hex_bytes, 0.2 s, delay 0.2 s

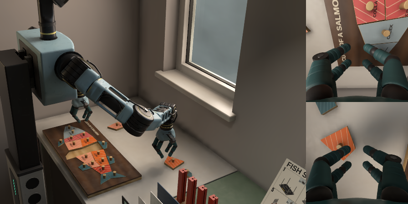R 83 984 1464, -1 100 0, -92 -1 -39, 23, tips 19 -19 131, 19 20 131, -19 20 131, -19 -20 131. L -349 974 1751, 1 100 0, -86 1 -51, 23, tips 19 20 131, 19 -20 131, -19 -20 131, -19 19 131. Base. Camera 1872, 1 44 90, 100 -3 0

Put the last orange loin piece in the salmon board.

7DF7AF82F8027FC846CC38008008008008008008008008008008008007017847FE8167FB5A5C9F800800800800800800800800800800800800800800800
